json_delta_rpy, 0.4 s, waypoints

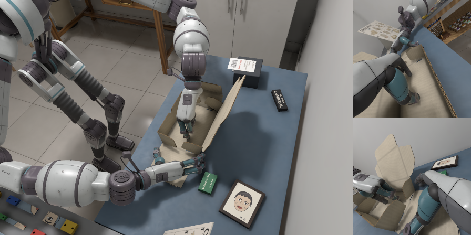R 709 -257 23, -8 88 -47, 99 13 6, 119, tips 21 -29 142, 30 146 143, 6 146 145. L 702 -132 23, 13 1 -99, -14 99 -1, 40, tips 21 -16 153, 21 -99 155, 8 -54 93. Base. Camera 973 -712 881, -31 55 -78, 91 40 -8

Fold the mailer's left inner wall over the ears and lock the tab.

{"right": {"position": {"x": 0.3, "y": 33.2, "z": -5.8}, "rotation": {"roll": 0.1, "pitch": -0.4, "yaw": -0.2}, "thumb": {"thumb_x": -0.1, "thumb_y": -0.3, "thumb_z": -0.2}, "index": {"index_x": 0.0, "index_y": 0.0, "index_z": -0.3}, "middle": {"middle_x": 0.0, "middle_y": -0.1, "middle_z": -0.2}}, "left": {"position": {"x": 0.9, "y": 0.8, "z": -19.2}, "rotation": {"roll": -0.8, "pitch": 0.3, "yaw": 0.2}, "thumb": {"thumb_x": 6.0, "thumb_y": -2.0, "thumb_z": 1.0}, "index": {"index_x": -0.1, "index_y": -2.0, "index_z": 0.6}, "middle": {"middle_x": 0.0, "middle_y": 0.0, "middle_z": 0.1}}}
